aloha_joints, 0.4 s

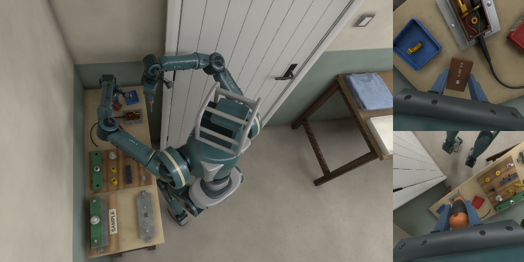R joints 121 -5 -83 68 -61 104 -143, 382 100 303, -1 1 -100, -68 74 1, 33. L joints 98 26 -111 60 106 -79 54, 598 212 35, 0 0 -100, -39 92 0, 45. Torso joints 341. Base. Camera -208 466 1307, 29 -38 -88, -59 -79 15
[1.710, 0.450, -1.945, 1.040, 1.844, -1.371, 0.941, 0.41, 2.118, -0.087, -1.446, 1.194, -1.067, 1.812, -2.503, 0.30, 0.341, 0.000, 0.000, 0.000]

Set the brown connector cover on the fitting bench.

[1.679, 0.446, -1.948, 1.039, 1.823, -1.345, 0.945, 0.35, 2.118, -0.087, -1.446, 1.193, -1.067, 1.812, -2.503, 0.00, 0.341, 0.000, 0.000, 0.000]
